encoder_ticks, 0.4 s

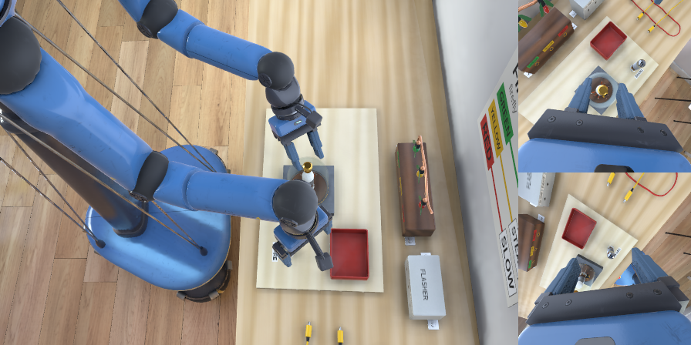R joints 22 16 98 1 -111 -148, 502 -386 1035, 6 -1 -100, -81 -59 -4, 94. L joints -37 21 80 15 -72 153, 521 -180 1007, 24 -48 -84, -89 -45 0, 46. Torso joints 832. Camera 494 -711 2097, -7 42 -91, 100 -4 -9
2302,2234,3167,2057,780,362,94,1631,2287,2960,2215,1228,3787,46,832

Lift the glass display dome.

2302,2235,3166,2057,781,362,94,1631,2284,2931,2218,1259,3778,46,832
